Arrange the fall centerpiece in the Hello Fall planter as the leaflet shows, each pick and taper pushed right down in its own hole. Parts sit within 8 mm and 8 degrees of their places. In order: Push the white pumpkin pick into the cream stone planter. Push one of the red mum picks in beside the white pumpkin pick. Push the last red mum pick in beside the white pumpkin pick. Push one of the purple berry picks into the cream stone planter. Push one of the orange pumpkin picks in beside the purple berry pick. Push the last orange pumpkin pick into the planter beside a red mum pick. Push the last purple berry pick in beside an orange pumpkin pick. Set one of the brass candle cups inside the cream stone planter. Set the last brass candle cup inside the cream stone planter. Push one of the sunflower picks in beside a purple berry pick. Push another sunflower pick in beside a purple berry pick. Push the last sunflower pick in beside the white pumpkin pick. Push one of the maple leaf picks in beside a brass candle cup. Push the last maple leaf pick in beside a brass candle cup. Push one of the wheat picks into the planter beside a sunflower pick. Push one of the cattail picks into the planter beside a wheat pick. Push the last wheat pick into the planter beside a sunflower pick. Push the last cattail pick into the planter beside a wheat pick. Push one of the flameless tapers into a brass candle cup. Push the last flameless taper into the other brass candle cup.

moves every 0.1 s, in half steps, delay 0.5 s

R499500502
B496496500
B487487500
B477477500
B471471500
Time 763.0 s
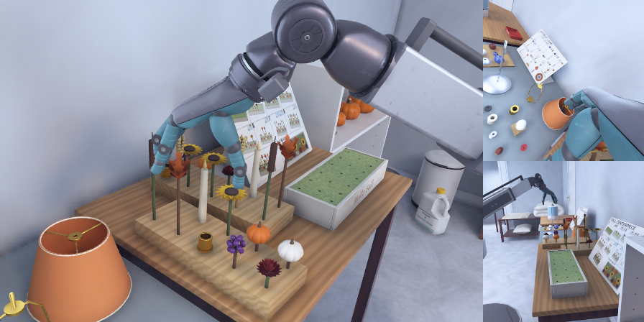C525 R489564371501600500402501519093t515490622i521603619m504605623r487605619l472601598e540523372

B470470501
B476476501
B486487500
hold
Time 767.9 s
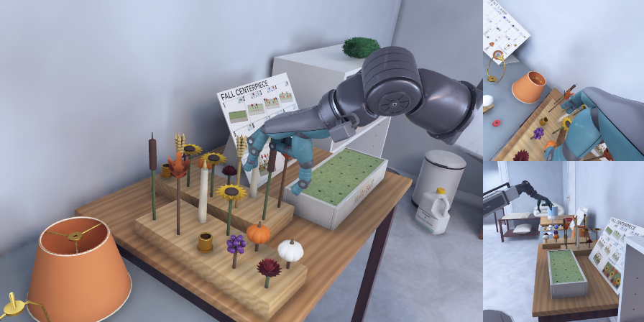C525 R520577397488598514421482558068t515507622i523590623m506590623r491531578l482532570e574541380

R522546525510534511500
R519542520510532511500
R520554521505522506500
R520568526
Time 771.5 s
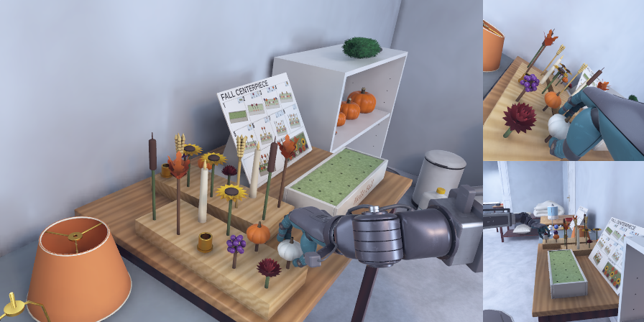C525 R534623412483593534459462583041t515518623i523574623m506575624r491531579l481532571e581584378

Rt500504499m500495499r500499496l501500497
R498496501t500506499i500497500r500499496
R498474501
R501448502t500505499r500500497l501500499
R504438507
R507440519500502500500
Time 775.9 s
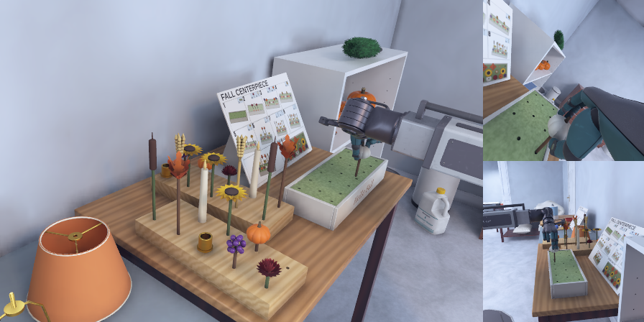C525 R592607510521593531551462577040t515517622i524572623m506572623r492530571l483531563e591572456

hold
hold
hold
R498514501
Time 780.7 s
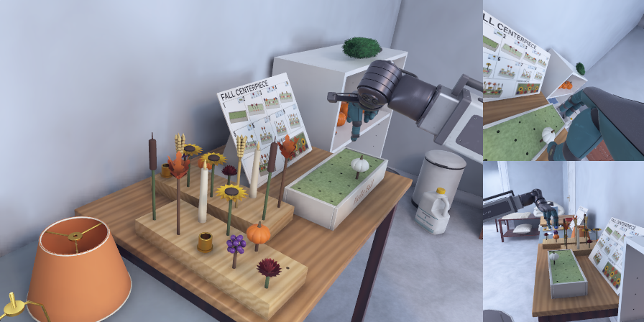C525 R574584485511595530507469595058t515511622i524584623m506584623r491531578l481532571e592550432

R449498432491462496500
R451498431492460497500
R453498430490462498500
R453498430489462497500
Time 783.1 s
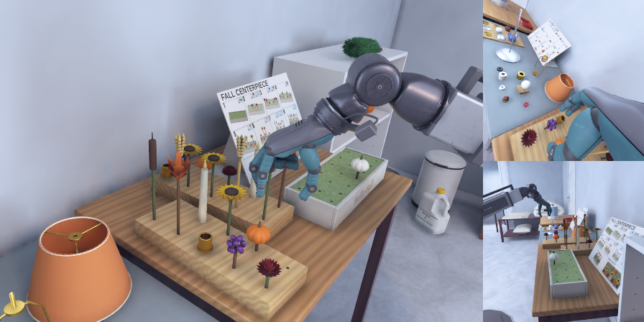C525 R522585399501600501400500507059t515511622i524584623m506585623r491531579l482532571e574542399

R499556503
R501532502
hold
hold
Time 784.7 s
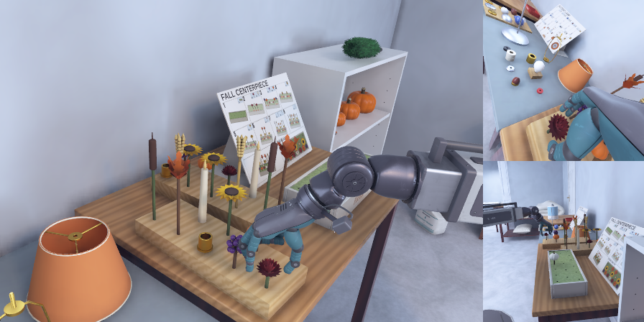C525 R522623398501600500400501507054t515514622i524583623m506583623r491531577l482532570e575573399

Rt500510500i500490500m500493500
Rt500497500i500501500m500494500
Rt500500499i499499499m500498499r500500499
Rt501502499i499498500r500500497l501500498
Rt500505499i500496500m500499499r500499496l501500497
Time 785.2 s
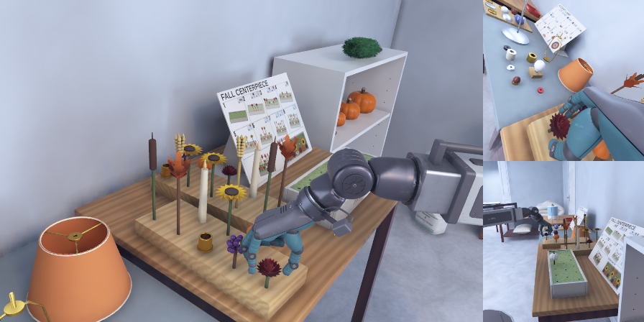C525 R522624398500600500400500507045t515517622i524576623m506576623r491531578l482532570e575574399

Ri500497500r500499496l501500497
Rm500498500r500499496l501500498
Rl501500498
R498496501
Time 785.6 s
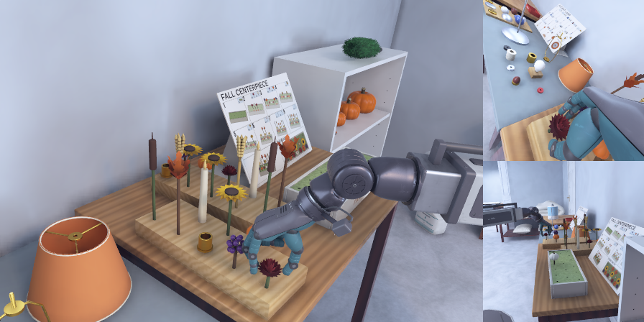C525 R522624398500600500400500507044t515515622i523575623m506573623r491531578l482532570e575574399

R498474501
R499448503
R501426502
R501412502
R498410501
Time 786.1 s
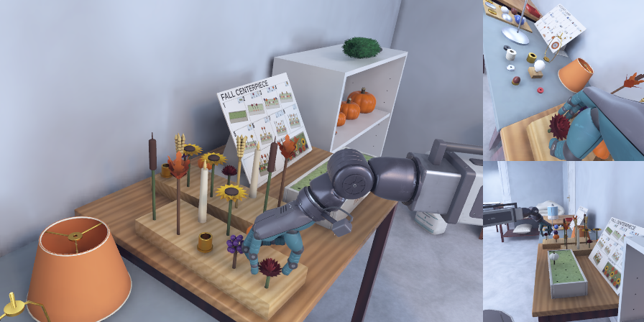C525 R522623398500600500400500507042t515517622i524574623m506573623r492530573l482532565e575573399

R499414503
R504428512
R512442528
R526460554500504500500
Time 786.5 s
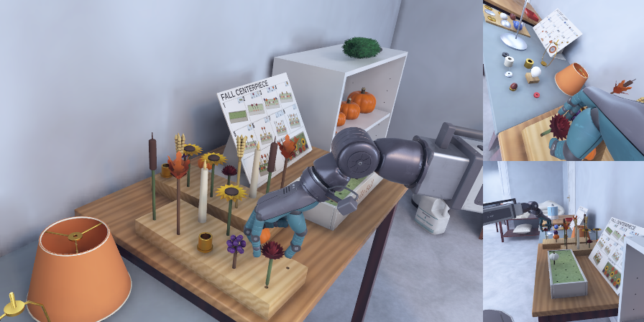C525 R522609398500600500400500507042t515517622i524574623m506573623r492530573l482532565e575562399

R538472579500508500500
R547484593500508500500
R552492602502508499500
R552496606502510499500
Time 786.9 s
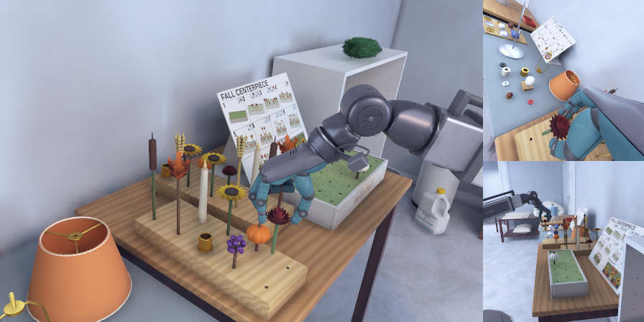C525 R523595399500600500400500507041t515517622i524574623m506573623r492530573l482532565e575551399

R551496604502510499500
R550496602499508498500
R553496603501508497500t501504500i500497500m500498500r500500499
R553496603502510499500
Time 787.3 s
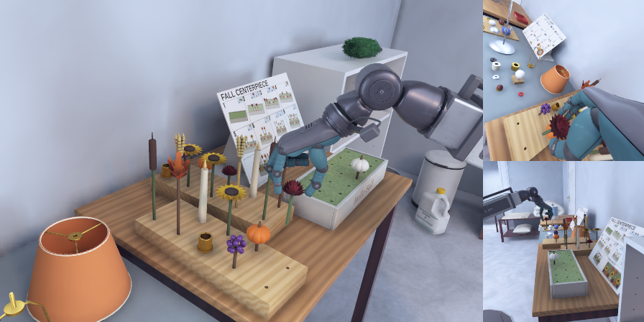C525 R532589418500600500401500512041t515517622i524573623m506573623r492530573l482532565e584546414

R554496601502510499500
R556496602502508499500
R557496599502508499500
R561496597502510499500
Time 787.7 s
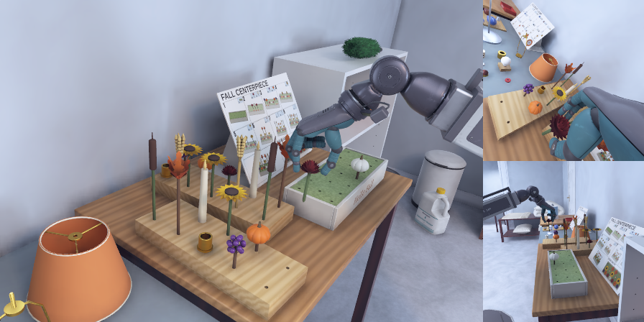C525 R544588440500600499402500519040t515517622i524573623m506573623r492530573l482532565e594545430

R563496598502510499500
R564496595501508497500
R565496592501508497500
R568496593502510499500
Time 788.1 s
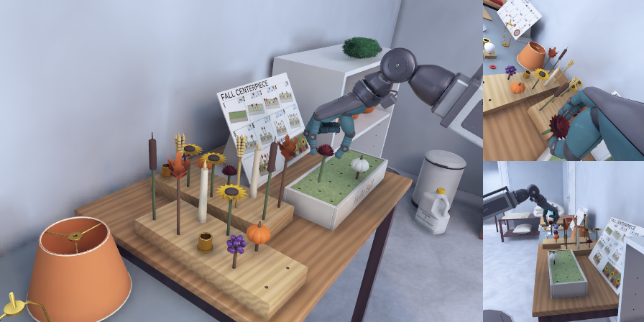C525 R555587461500600500403500525040t515518622i524573623m506572623r492530573l482532565e603545444

R568496589502510499500
R568496589501510497500
R568496589501508497500
R569496591502508499500
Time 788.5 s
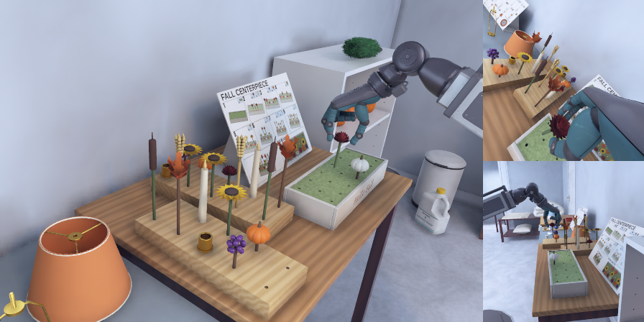C525 R568586478500600500405500530040t515518622i524573623m506572623r492530573l482532565e611544455

R568496589502510499500
R566504585502510499500
R560512577502508499500
R543528557501506497500
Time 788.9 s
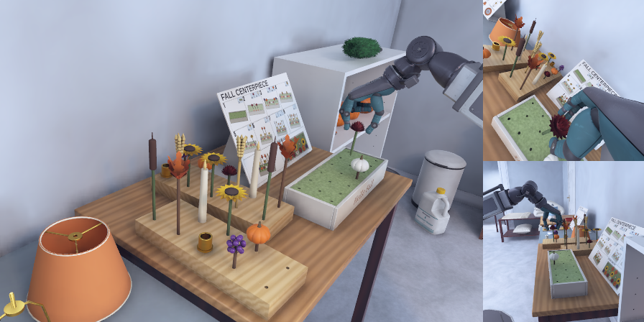C525 R585585500500600500407500537039t515518622i524572623m506572623r492530573l482532565e625543473

R524544533
R509562513
R502576504t500504500i500497500m500497500
R497570499
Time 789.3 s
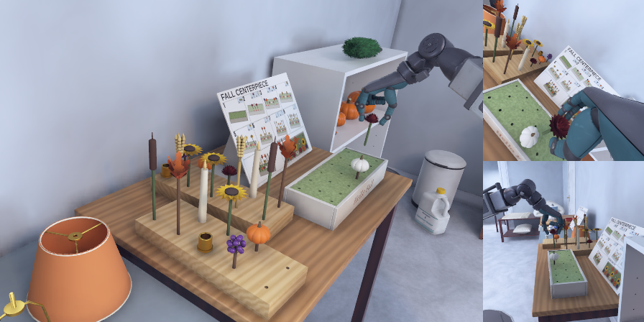C525 R599585518499600500410499543039t515518622i524572623m506572623r492530573l482532565e636543487

R497554499
R497530499
hold
hold
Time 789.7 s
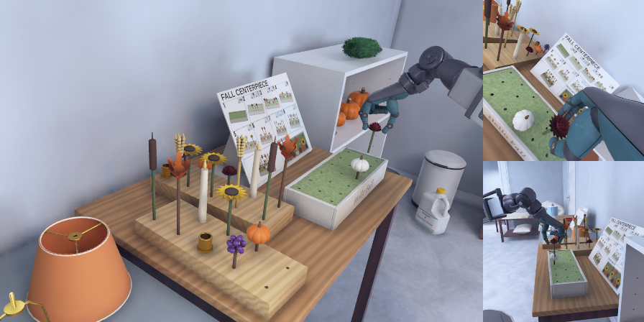C525 R602598522500600500410500544039t515518622i524572623m506571623r492530573l482532565e638553491

hold
hold
hold
hold
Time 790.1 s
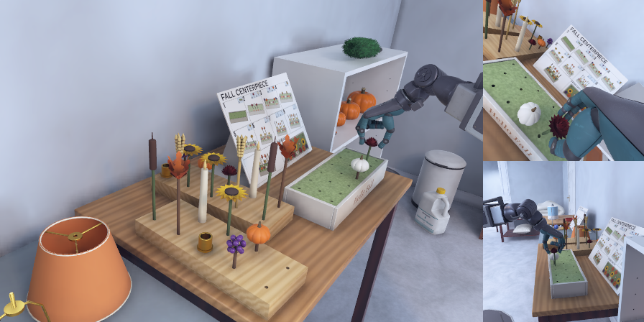C525 R602605522500600500410500544038t515518622i524572623m506571623r492530573l482532565e638559490

R497500499
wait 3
R500510496
R501518493
R501520497
R497518504
R495518507
R494516505
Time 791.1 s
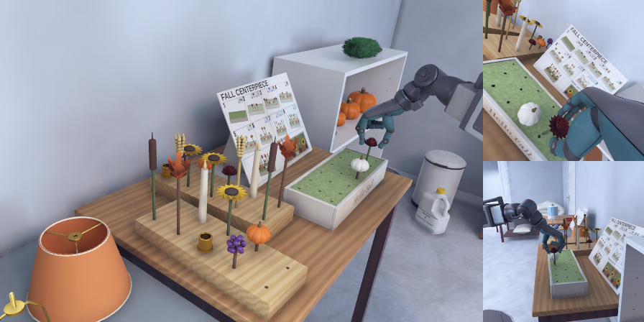C525 R602605522500600500410500544038t515518622i524571623m506570623r492530573l482532565e638559490

R496510502
R498504501
hold
hold
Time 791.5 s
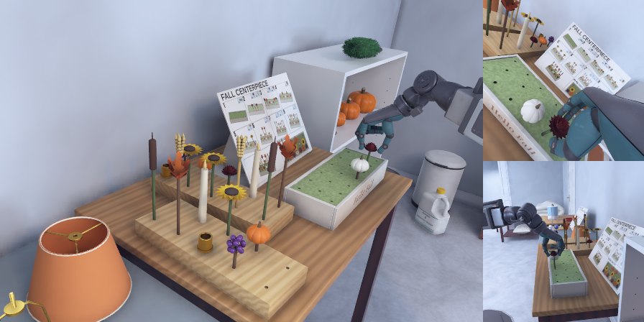C525 R602610522500600500410500544038t515518622i524571623m506570623r492530573l482532565e638563490

hold
R497516499
R499530498
R499534498
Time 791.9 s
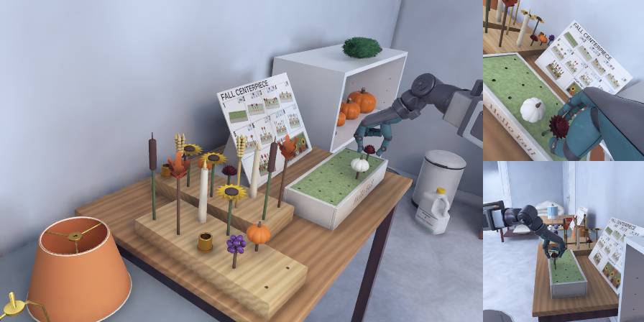C525 R602611522500600500410500544037t515518622i524571623m506570623r492530573l482532565e638564490

R499530498
R497520499
hold
Rt500505499i499495499m500497499
Ri500496499m500496499
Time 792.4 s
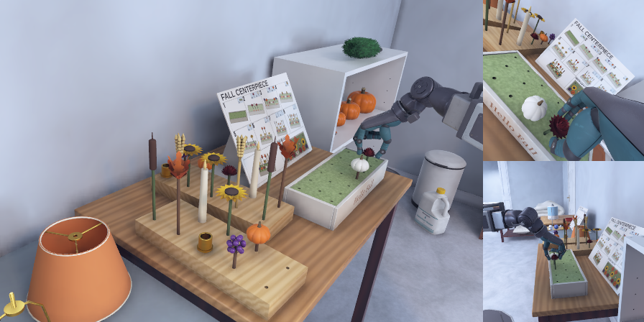C525 R602615522500600500410500544037t515519622i524571623m506570623r492530573l482532565e638568490

hold
Ri500498500
Rt500503500m500499500
Rt500501500i500499500
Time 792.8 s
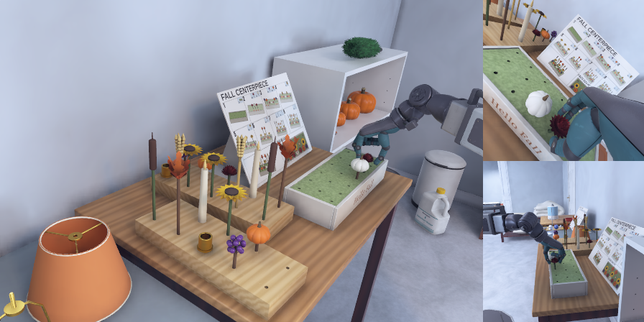C525 R602619522500600500410500544036t515520622i524571623m506570623r492530573l482532565e638570490

Rt500500499i500500499m500500499r500499500
Rt500500499i500501500m500501500r500499500
Rt500499500r500501500
Ri500501500m500502500r500501500
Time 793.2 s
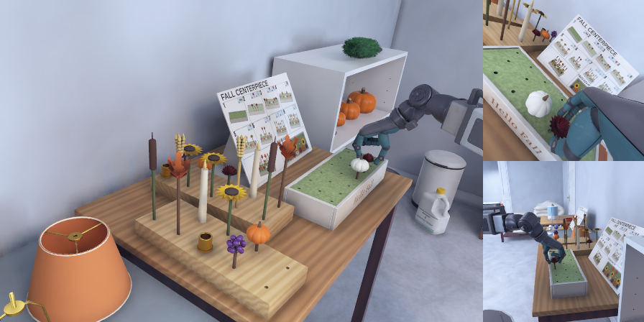C525 R602619522500600500410500544034t515520622i524570623m506568623r492530573l482532565e638570490

Rt500497500i500503500m500503500
Rt500495500i500508500m500508500r500500501l500500502
Rt500492500i500511500m500513500r499500503l500500503
Rt500494500r499501503l500500504
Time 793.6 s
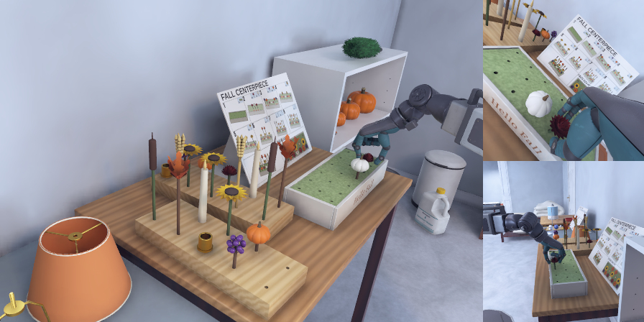C525 R602618522500600500410500544037t515518622i524571623m506569623r492530573l482532565e638570490

Rt500498500r500501503l500501502
Rt500501500l500501502
Ri499501500r500500501l500501502
hold
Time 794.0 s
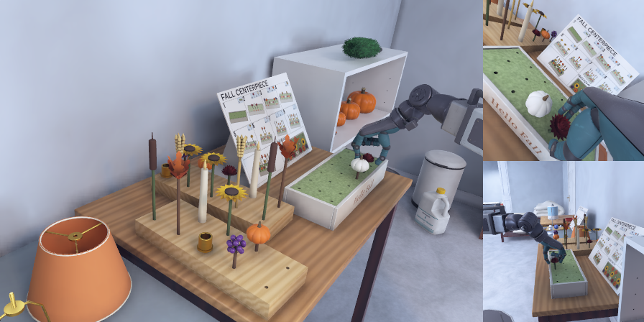C525 R602618522500600500410500544050t515513622i524578623m506578623r492530575l482532567e638570490

Ri500501500
hold
hold
R498480501
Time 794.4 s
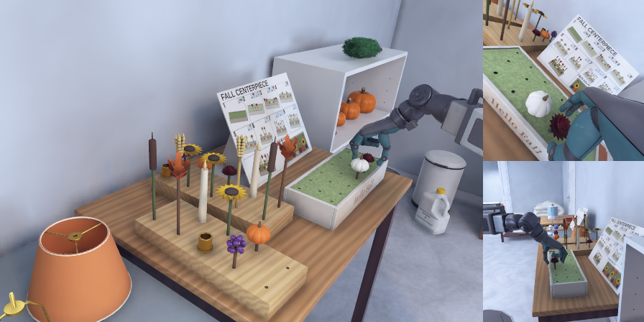C525 R602618522500600500410500544057t515511622i524583623m506584623r492531578l482532569e638570490

R498458501
R497440499
R497434499
R498440501
R498456501
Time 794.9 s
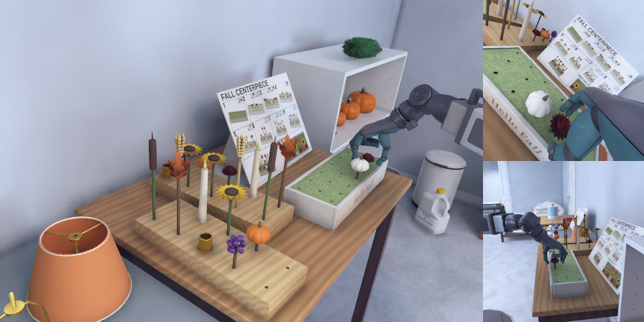C525 R602618522500600500410500544057t515512622i524584623m506584623r491531578l482532570e638570490

R497476499
hold
hold
hold
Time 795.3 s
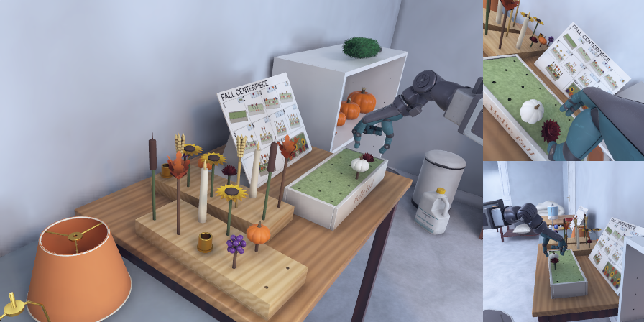C525 R602605522500600501410500544057t515512622i524584623m506584623r491531578l482532570e638558490

B500503500
B502514500
B505528500
B507541500
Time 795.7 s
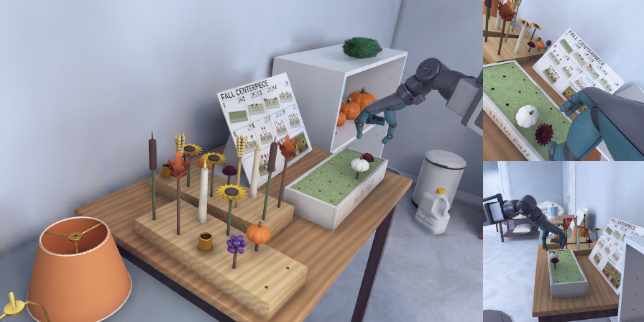C525 R602601522500600500410500544057t515512622i524584623m506584623r491531578l482532570e638555490

B508552501
B509558501
B510561500
B509557500
B508550501
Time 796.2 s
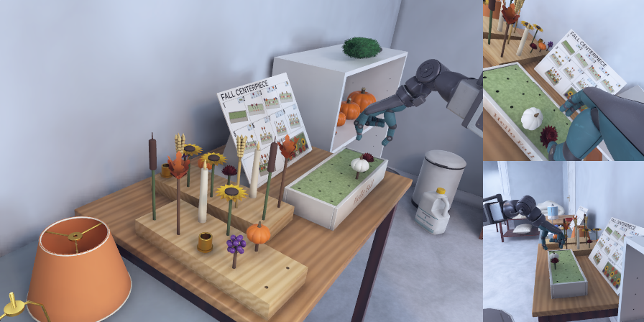C525 R601601517500600500410500544057t515512622i524584623m506584623r491531578l482532570e636555484

B506539501
B504525500
hold
hold
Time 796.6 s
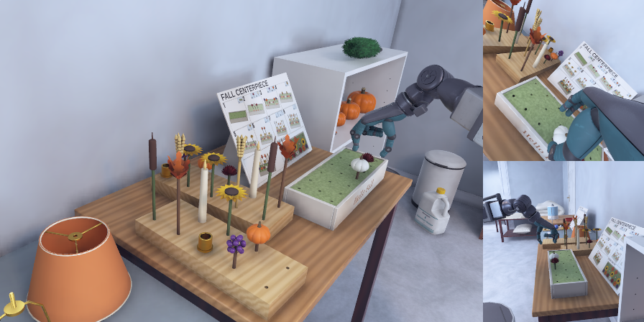C525 R592601494500600500410500544057t515512622i524584623m506584623r491531578l482532570e628555463

hold
hold
R495478498
R488460504t500499500i500501500m500501500
